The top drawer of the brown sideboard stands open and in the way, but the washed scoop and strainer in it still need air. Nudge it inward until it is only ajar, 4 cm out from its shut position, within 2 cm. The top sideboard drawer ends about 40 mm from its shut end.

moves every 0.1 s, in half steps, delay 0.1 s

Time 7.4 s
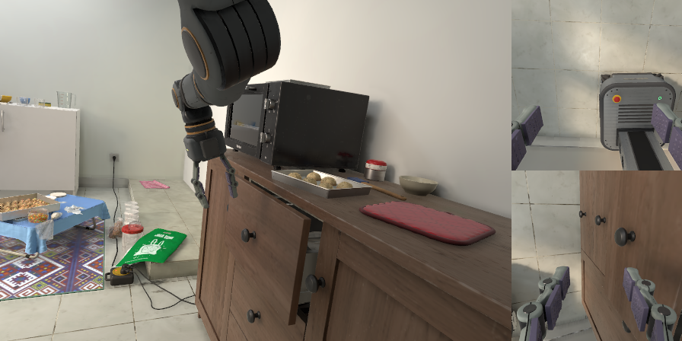C510 R484548428532594515586465537072e491482343 L326534345500600500590500544106e362493273

R488488492497500501534
hold
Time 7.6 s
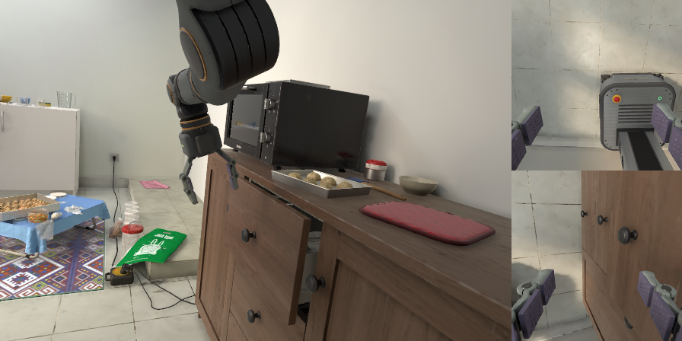C510 R482546427532594514586465538099e490482343 L326534345500600500590500544106e362493273

hold
hold
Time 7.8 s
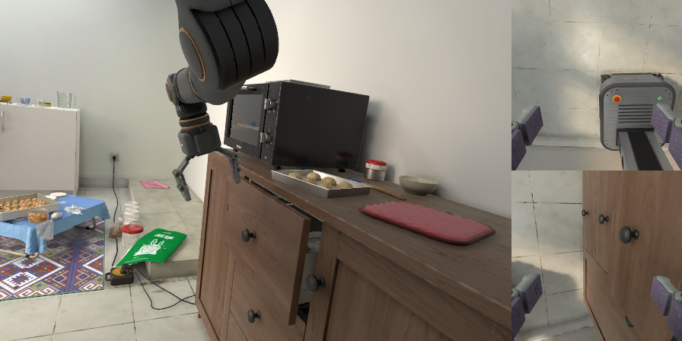C510 R482546427531594513586466538106e490482343 L326534345500600500590500544106e362493273

hold
hold
R498498499
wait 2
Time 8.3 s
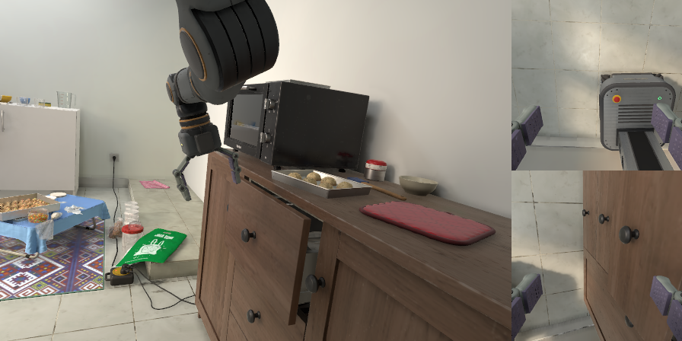C510 R482546427531594513586466538106e490482343 L326534345500600500590500544106e362493273

hold
hold
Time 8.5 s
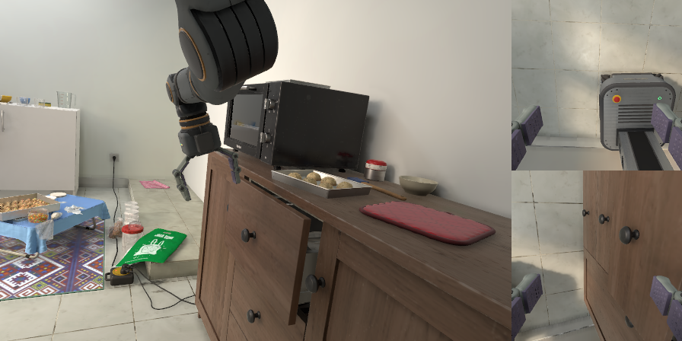C510 R482546427531594513586466538106e490482343 L326534345500600500590500544106e362493273

hold
hold
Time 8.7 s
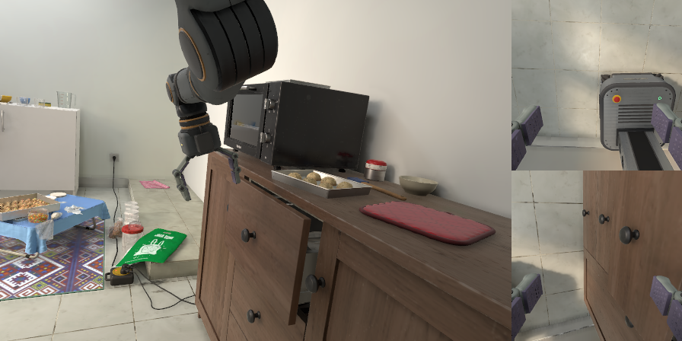C510 R482546427531594513586466538106e490482343 L326534345500600500590500544106e362493273

hold
hold
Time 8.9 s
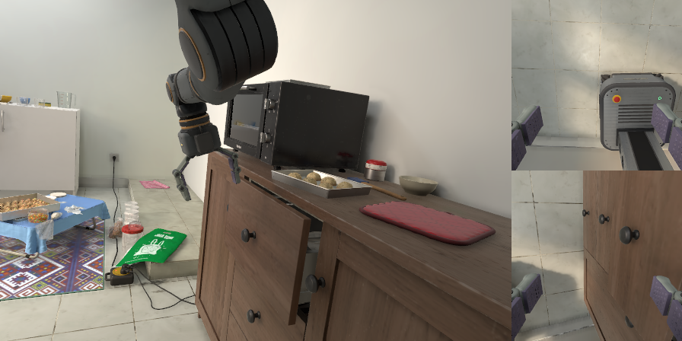C510 R482546427531594513586466538106e490482343 L326534345500600500590500544106e362493273

hold
hold
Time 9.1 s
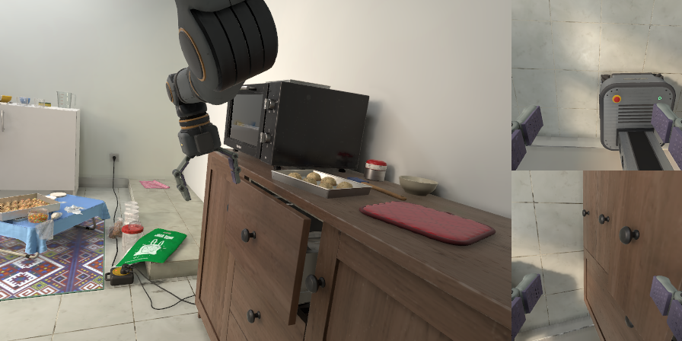C510 R482546427531594513586466538106e490482343 L326534345500600500590500544106e362493273

done
